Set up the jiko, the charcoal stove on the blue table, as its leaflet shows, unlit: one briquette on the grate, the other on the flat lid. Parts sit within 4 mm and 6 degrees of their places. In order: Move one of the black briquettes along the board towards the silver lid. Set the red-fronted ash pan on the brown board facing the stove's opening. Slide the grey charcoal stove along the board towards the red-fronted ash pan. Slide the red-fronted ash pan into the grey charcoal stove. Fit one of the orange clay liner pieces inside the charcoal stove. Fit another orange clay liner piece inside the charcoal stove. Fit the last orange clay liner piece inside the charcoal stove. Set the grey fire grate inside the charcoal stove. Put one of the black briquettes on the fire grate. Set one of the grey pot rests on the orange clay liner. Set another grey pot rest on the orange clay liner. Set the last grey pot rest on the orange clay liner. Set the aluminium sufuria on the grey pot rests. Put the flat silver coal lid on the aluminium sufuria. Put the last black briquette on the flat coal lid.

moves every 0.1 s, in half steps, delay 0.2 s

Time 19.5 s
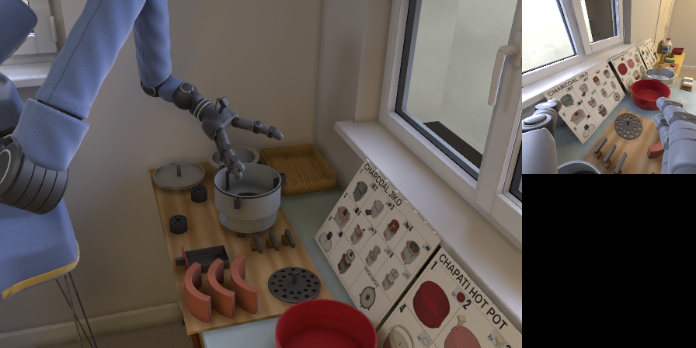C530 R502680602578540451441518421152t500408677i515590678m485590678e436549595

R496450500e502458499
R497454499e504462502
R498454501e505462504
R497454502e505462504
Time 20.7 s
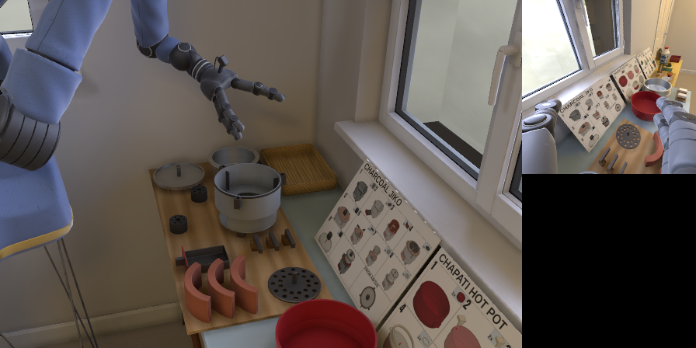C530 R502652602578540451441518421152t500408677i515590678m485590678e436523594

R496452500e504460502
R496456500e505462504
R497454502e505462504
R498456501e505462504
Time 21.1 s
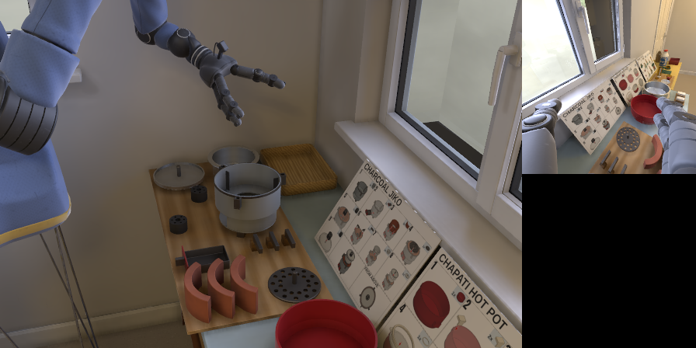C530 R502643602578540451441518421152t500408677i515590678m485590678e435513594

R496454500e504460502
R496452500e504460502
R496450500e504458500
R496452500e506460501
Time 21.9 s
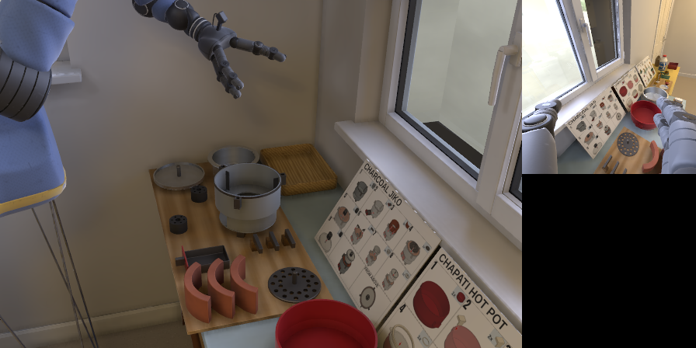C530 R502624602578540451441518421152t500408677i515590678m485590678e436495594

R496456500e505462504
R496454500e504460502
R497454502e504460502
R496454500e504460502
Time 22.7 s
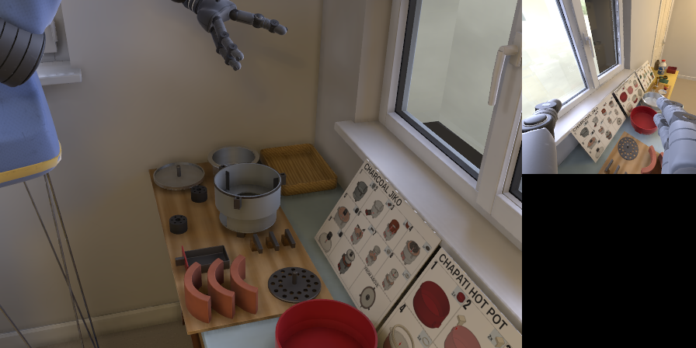C530 R502606602578540451441518421152t500408677i515590678m485590678e436475594

R496484500e504492502
hold
hold
R494500501502500499500t500501500i500499500m500499500
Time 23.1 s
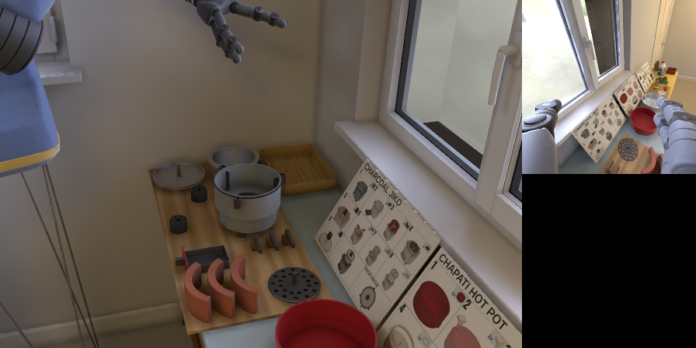C530 R502603602578540451441518421152t500408677i515590678m485590678e436472595

R487514506513502501500t500509500i500491500m500491500e497496499
R478534509528504504500t500512500i500488500m500488500e509494485
R464560513546510506500t500511499i500489499m500489499e546496457
R453582515562514513500t500508499i500490499m500490499e581502430
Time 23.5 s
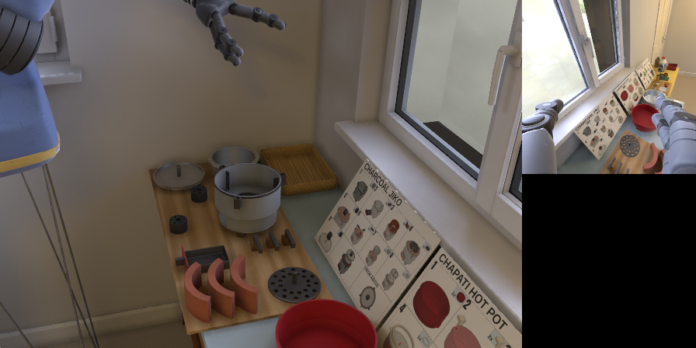C530 R500607603576545454440525424142t500417677i515581679m485581679e436471594

R449598516573518518500t500507500i500489500m500489500e604508409
R445604518578522522500t500506500i500488500m500488500e618522398
R443608519578526527500t500506500i500488500m500488500e630538390
R443606522576528530500t500507500i500488500m500488500e636554386
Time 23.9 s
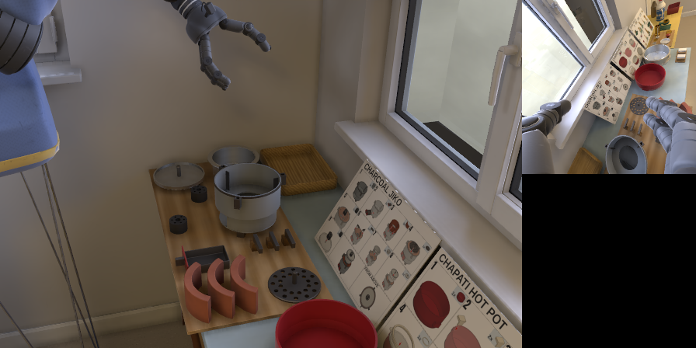C530 R489628607565571474427549452119t500426677i515568678m485568678e454473579

R441606523572530533500t500508500i500488500m500488500e637574391
R441608523568534533500t500508500i500488500m500488500e637594398
R442608520560536536500t500509500i500489500m500489500e628612410
R442610520553538535500t500509500i500495500m500495500e620624425
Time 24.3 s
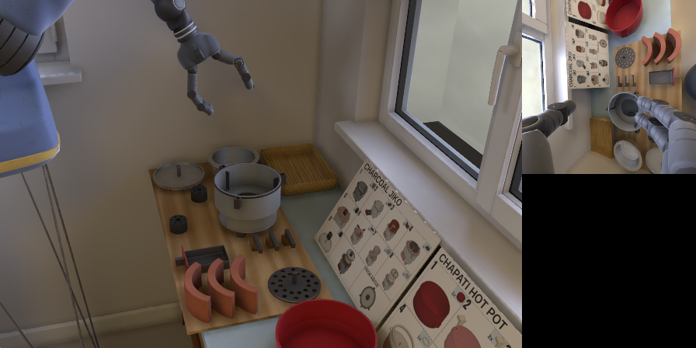C530 R479648611548588500412547491098t500434677i515555678m485555678e474482565

R440610521546540532500t500510500i500496500m500496500e605634449
R439612524540540529500t500510500e591640471
R439610524531542528500t500504500i500499500m500499500e569640501
R441610523525544525500t500505500i500494500m500494500e554636523
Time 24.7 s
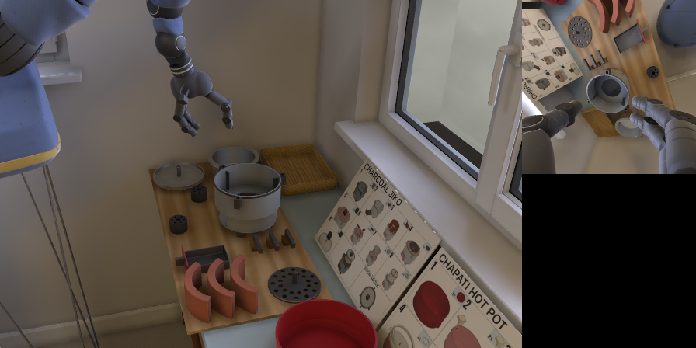C530 R467672616529593521408522531079t500446677i515547678m485547678e496505555

R440612521518546522500i500499500m500499500e542636540
R440612521517546520500t500507499i500495499m500495499e527638551
R440612521514546519500t500502500i500502500m500502500e521638548
R443610522513544518500e516638540
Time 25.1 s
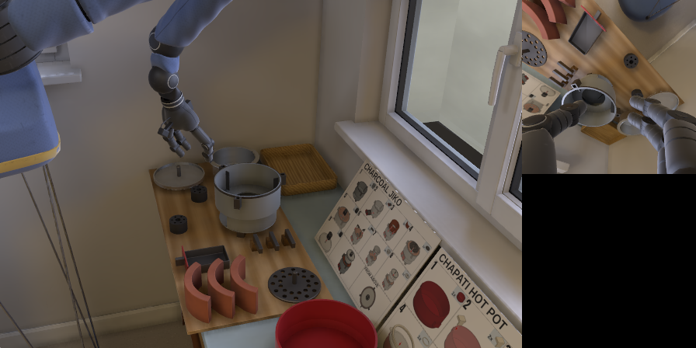C530 R455695621522594528421500562070t500451677i515544678m485544678e506532563

R443608522513542518500e507634538
R446606520510540515500
R454602517503538505500
R458596517497534495500e447608607
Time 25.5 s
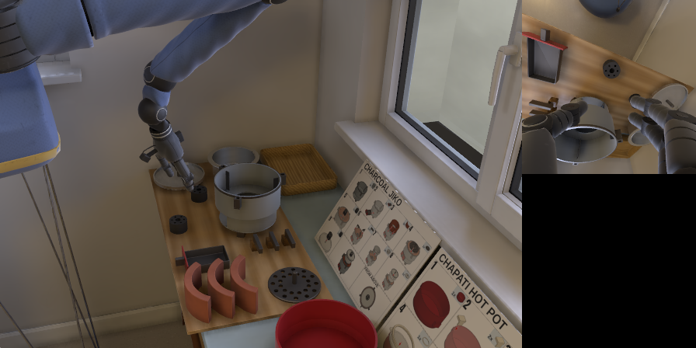C530 R443718626519594530446484583070t500453677i515545678m485545678e508560576

R465588515492528486500e434608612
R472582513488522481500
R484574508486516478500e424598593
R494556506486510478500e440594559
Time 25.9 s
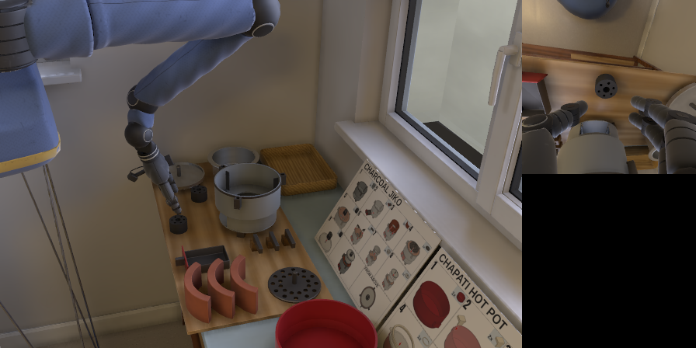C530 R435741629529594520468490594070t500453677i515546678m485546678e494590600

R501536502489506483500e465576524
R502516499
hold
hold
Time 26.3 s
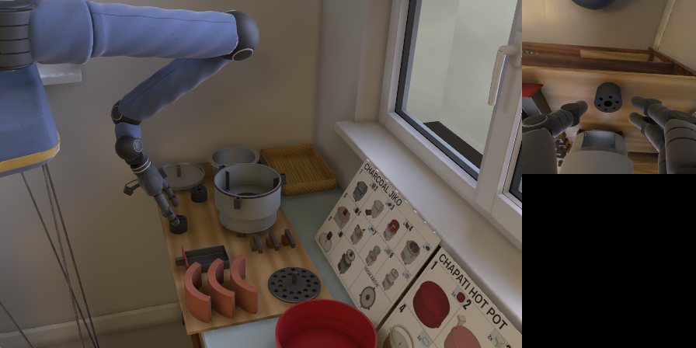C530 R435750629539591512473500596070t500453677i515546678m485546678e487603607

hold
hold
hold
hold
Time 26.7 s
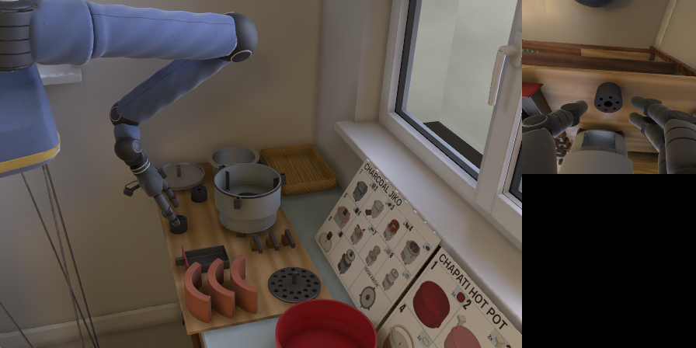C530 R435750629540591512472500596070t500453677i515546678m485546678e485604608

hold
hold
R497496499
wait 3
R496502498
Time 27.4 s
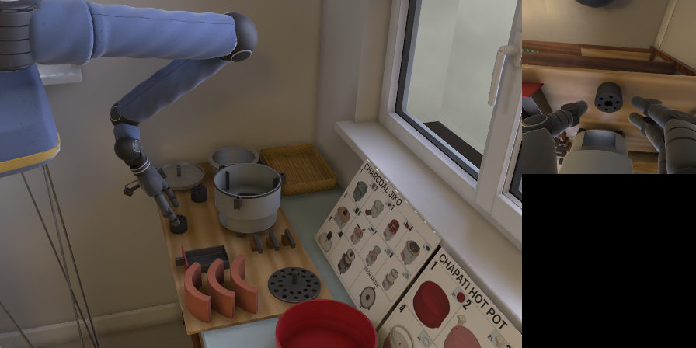C530 R435750629540591512472500596070t500453677i515546678m485546678e485604608

R495508496
R503522498
R512532504
R513532506
R509524504e516528469
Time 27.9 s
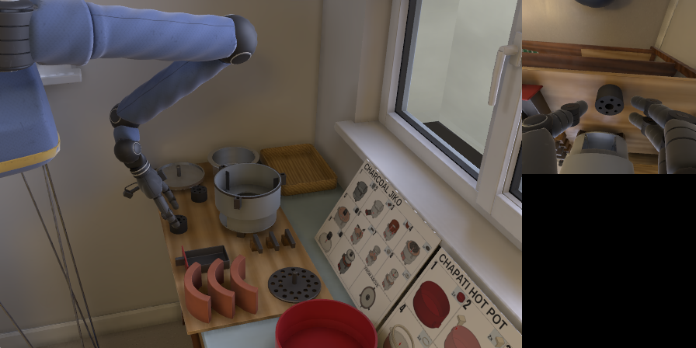C530 R436752628540591511472500596070t500453677i515546678m485546678e486606608

R504512502e515522472
hold
hold
hold
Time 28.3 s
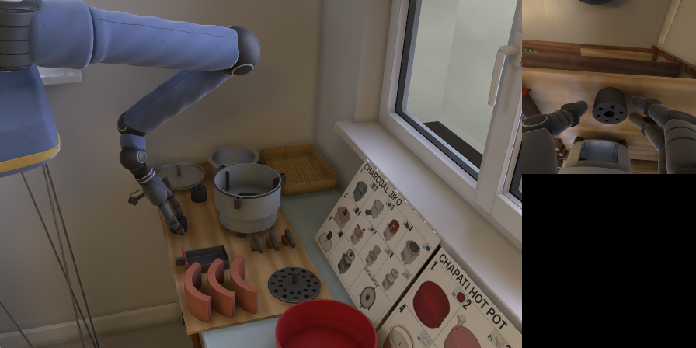C530 R438758629540591511472500596070t500453677i515546678m485546678e488612603

hold
hold
R497498502
hold
hold
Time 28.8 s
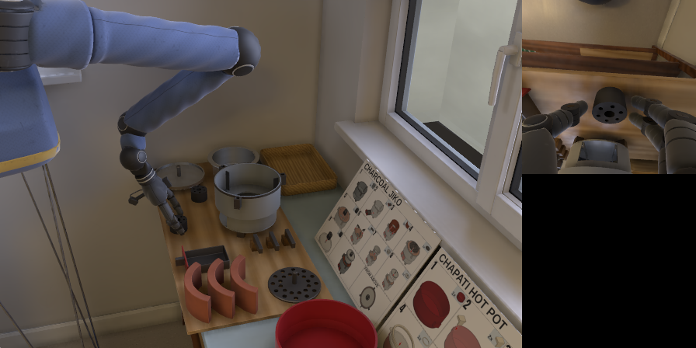C530 R438758629540591512472500596070t500453677i515546678m485546678e488612603

hold
Rt500505500i500495500m500495500
hold
Rt500505500i500495500m500495500
Rt500505500i500495500m500495500
Rt500505500i500495500m500495500
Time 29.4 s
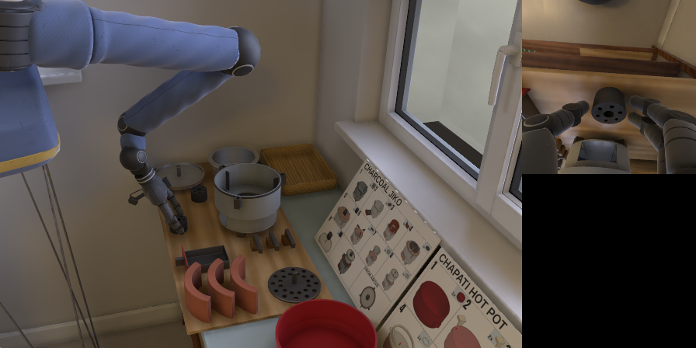C530 R438758630540591512472500596064t500456677i515542678m485542678e487612603

Rt500505500i500495500m500495500
Rt500505500i500495500m500495500
Rt500505500i500495500m500495500
Rt500505500i500495500m500495500
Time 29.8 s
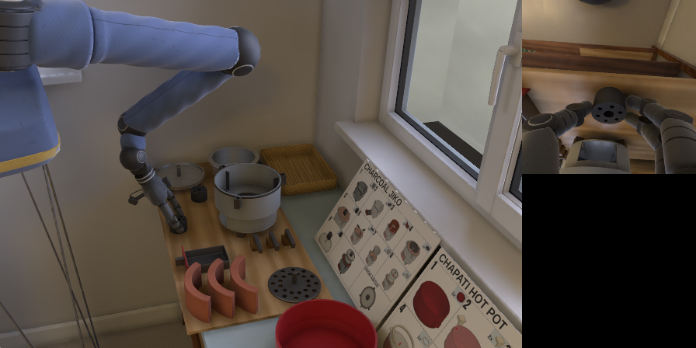C530 R438758630540591512472500596053t500462677i515537678m485537678e487612603

Rt500505499i500497499m500497499
Rt500515495i500489497m500489497
Rt500524492i500482495m500482495
R495490508t500527490i500480494m500480494
R490476522i500479494m500478494
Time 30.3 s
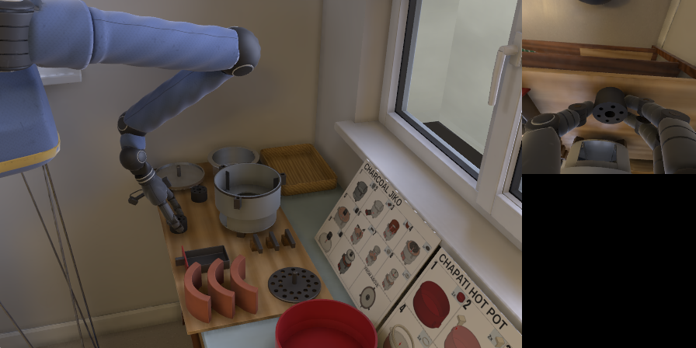C530 R438758630540591512472500596046t500465677i515534678m485534678e487612603

R484472546t500526491i500479494
R476482571e476490534
R474494583e466496543
R472500584e464500541
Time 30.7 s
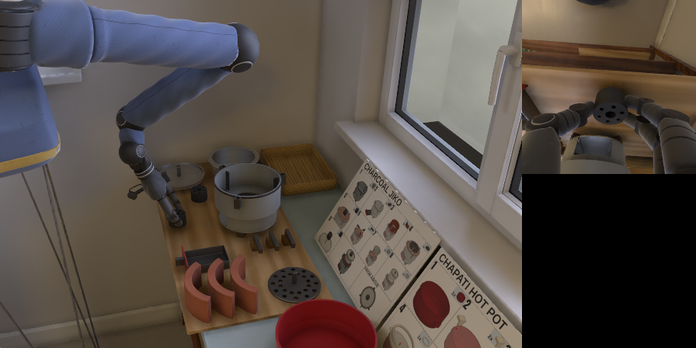C530 R436754636540591512472500596044t500467676i515533678m485534678e484609608

R478508566
R487518539
R493518516
R496508505
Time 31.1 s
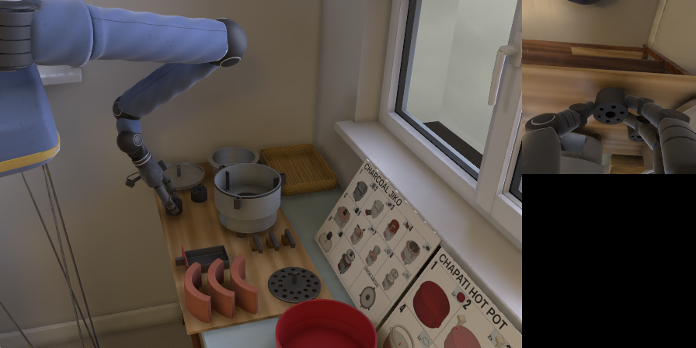C530 R432755651541591511472501596044t500467676i515533678m485534678e478610614

hold
R497498499
hold
hold
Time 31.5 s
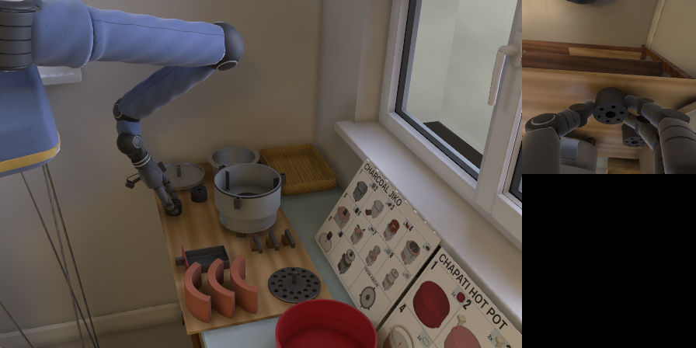C530 R431758653540591511472500596044t500467676i515533678m485533678e477612615

Rt500519494i500484496m500484496
R496498500t500507499i500494499m500494499
Rt500499500i500501500m500501500
R496496500t500498500i500502500m500502500
Rt500497500i500503500m500503500
